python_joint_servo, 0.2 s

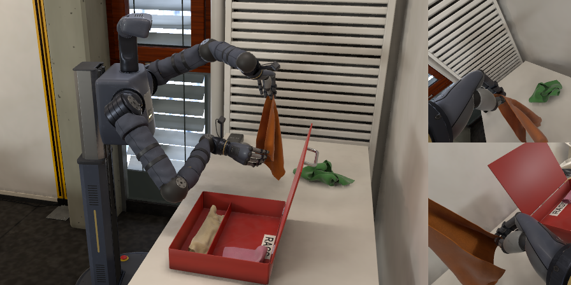R joints 39 29 -68 117 -33 -91 151, 579 -97 983, 89 37 -28, 42 -90 13, 0, tips 15 45 123, 21 55 126, 4 52 124, -13 48 122, -28 50 109. L joints 118 -11 -102 57 74 -116 120, 602 -16 1188, 25 18 -95, -41 -87 -27, 0, tips 15 -42 124, 22 -52 126, 4 -52 126, -13 -47 122, -27 -49 109. Torso joints 681. Base. Camera 482 -1882 1747, -5 92 -38, 100 6 0
right.servo_j([0.686, 0.508, -1.183, 2.049, -0.584, -1.584, 2.643])
right.gripper.move(0.000)
right.move_thumb(0.015, 0.045, 0.123)
right.move_index(0.021, 0.055, 0.126)
right.move_middle(0.004, 0.052, 0.124)
right.move_ring(-0.013, 0.048, 0.122)
right.move_little(-0.028, 0.050, 0.109)
left.servo_j([2.057, -0.199, -1.783, 0.989, 1.283, -2.021, 2.094])
left.gripper.move(0.000)
left.move_thumb(0.015, -0.042, 0.124)
left.move_index(0.022, -0.052, 0.126)
left.move_middle(0.004, -0.052, 0.126)
left.move_ring(-0.013, -0.047, 0.122)
left.move_little(-0.027, -0.049, 0.109)
torso.move(0.681)
base.move(0.000, 0.000, 0.000)

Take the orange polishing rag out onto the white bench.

right.servo_j([0.692, 0.534, -1.186, 2.070, -0.559, -1.559, 2.618])
right.move_thumb(0.017, 0.059, 0.116)
right.move_index(0.020, 0.043, 0.121)
right.move_middle(0.004, 0.049, 0.122)
left.servo_j([2.077, -0.160, -1.797, 1.066, 1.302, -1.982, 2.095])
left.move_thumb(0.017, -0.061, 0.116)
left.move_index(0.020, -0.039, 0.121)
left.move_middle(0.005, -0.046, 0.123)
left.move_little(-0.027, -0.050, 0.109)
